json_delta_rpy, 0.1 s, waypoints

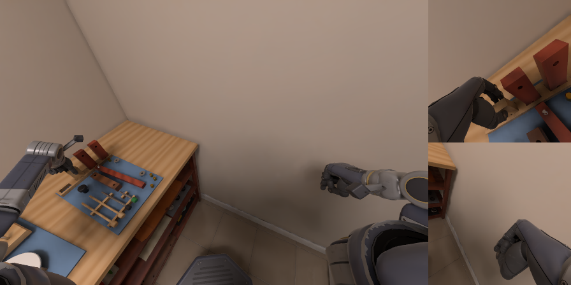R 303 -389 197, -1 0 -100, 100 1 -1, 0, tips 21 44 80, 17 48 124, 6 44 75, -10 40 66, -22 38 59. L 537 614 71, 0 0 -100, -48 -88 0, 15, tips 15 -31 124, 24 -61 125, 6 -61 125, -10 -40 62, -21 -39 55. Base. Camera 113 -6 638, 70 -6 -72, -9 -100 0

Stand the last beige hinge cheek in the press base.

{"right": {"position": {"x": 0.4, "y": 0.0, "z": -0.2}, "rotation": {"roll": 0.0, "pitch": -0.8, "yaw": 0.1}, "thumb": {"thumb_x": 0.0, "thumb_y": -0.5, "thumb_z": 0.1}, "index": {"index_x": -0.3, "index_y": -0.3, "index_z": 0.3}, "middle": {"middle_x": -0.2, "middle_y": 0.3, "middle_z": -0.7}, "ring": {"ring_x": -0.1, "ring_y": -0.6, "ring_z": 0.5}, "little": {"little_x": 0.0, "little_y": 0.0, "little_z": -0.1}}, "left": {"position": {"x": 0.1, "y": 0.4, "z": 0.2}, "rotation": {"roll": 0.1, "pitch": -0.2, "yaw": -0.6}, "grip": 0.01, "thumb": {"thumb_x": 1.8, "thumb_y": -18.1, "thumb_z": -5.7}, "index": {"index_x": -0.7, "index_y": 7.9, "index_z": -2.8}, "middle": {"middle_x": -0.3, "middle_y": 8.7, "middle_z": -3.7}, "ring": {"ring_x": 0.0, "ring_y": 0.0, "ring_z": -3.0}, "little": {"little_x": 0.3, "little_y": 0.0, "little_z": -1.1}}, "base": {"forward": 0.0, "left": -0.3, "turn_left": 0.0}}
